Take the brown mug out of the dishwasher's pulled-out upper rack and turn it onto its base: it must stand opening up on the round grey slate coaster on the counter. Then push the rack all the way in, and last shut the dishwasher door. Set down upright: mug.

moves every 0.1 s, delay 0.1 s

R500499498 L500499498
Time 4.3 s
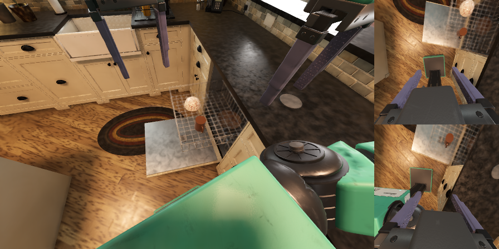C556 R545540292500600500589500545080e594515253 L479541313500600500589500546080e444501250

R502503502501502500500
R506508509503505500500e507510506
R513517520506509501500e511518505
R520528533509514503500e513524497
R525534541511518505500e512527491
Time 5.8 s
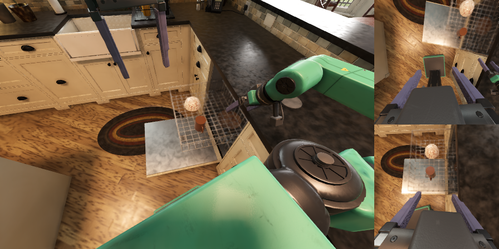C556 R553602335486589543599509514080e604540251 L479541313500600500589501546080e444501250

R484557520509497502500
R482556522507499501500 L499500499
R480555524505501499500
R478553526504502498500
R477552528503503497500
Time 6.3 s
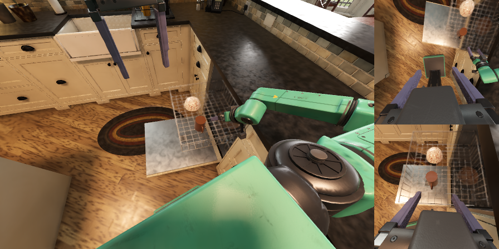C556 R543633348484583554598508517080e603546273 L478541313499600500589501546080e444501250

R477551528503504497500
R478551528503504497500
R478550527502504497500e455528544
R479549526502504497500e452528536
R483539521502503497500
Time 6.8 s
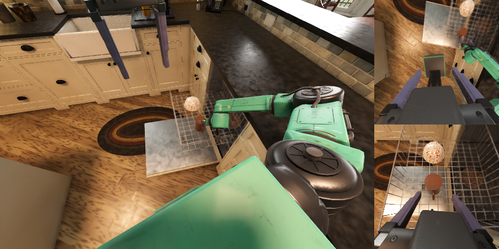C556 R532659362491581557599503512080e584561303 L479541313499600500589501546080e444501250

R488526513501502498500
R494513506
R498504501500501500500
hold
hold
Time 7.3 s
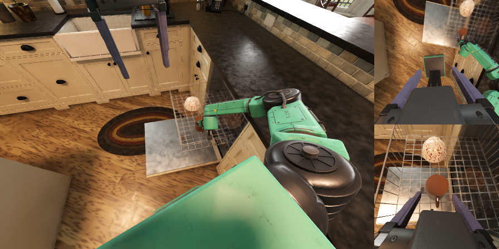C556 R526672370495581559600500509080e571569310 L479541313500600500589501546080e444500250

hold
hold
hold
R500498498
hold
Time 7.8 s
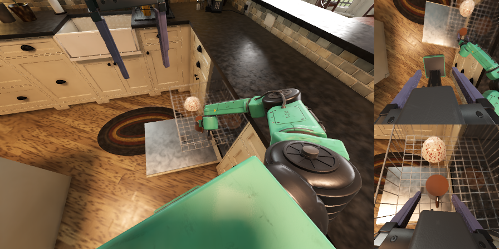C556 R526672369495581559600500508080e571569310 L479541313500600500589501546080e444501250

hold
hold
R500503501
R499508503
R499515507
R499521511
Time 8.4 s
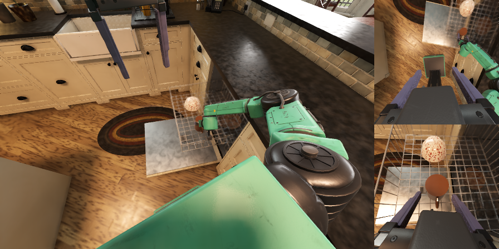C556 R526673370495581559600500508080e569570310 L479541313500600500589501546080e444501250

R499523512
R498520513
R498515514
R499511514
R499509514
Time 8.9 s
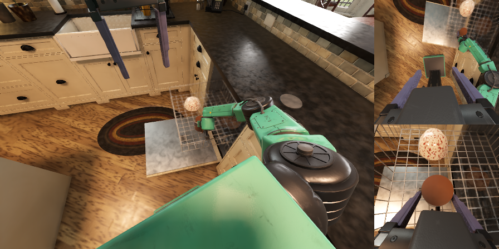C556 R526685377495581559600500508080e558578311 L479541313499600500589501546080e444500250

R498507513
R498504509
R500502506
hold
hold
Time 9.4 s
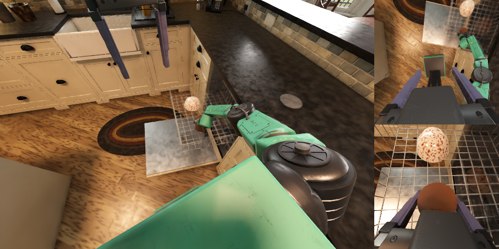C556 R525690384495581559600500508080e548584309 L479541313500600500589501546080e444500250

hold
R500498498500500500460
R500498498500500500460
R500498499500500500460
R500498499500500500460
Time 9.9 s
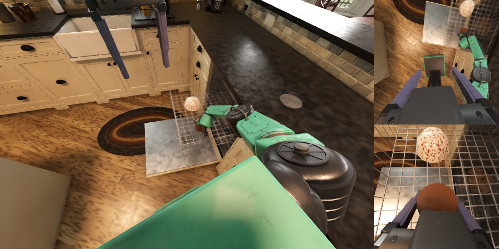C556 R525690385495581559600500508075e548585309 L479541313500600500589501546080e444501250

R499498498500500500490
R499498498501500500490
R499498498501500500490
hold
hold
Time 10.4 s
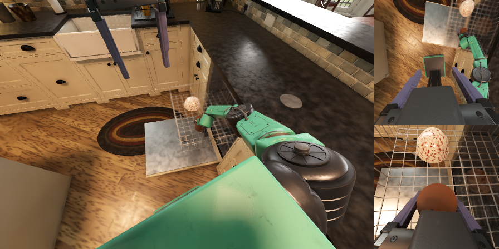C556 R525690385495580559600500508076e548585309 L479541313500600500589501546080e444501250

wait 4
R500497498
hold
R500497498
hold
hold
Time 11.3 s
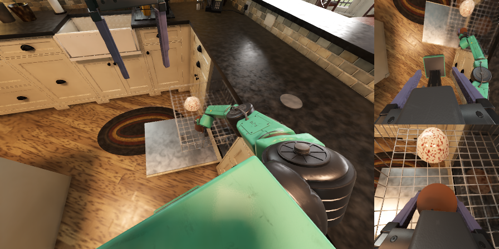C556 R525690385495580559600500509076e548584309 L479541313500600500589501546080e444500250

R501489500
R502480503500501500500
R504466507500502500500
R506454511500503500500
R508447512499504500500
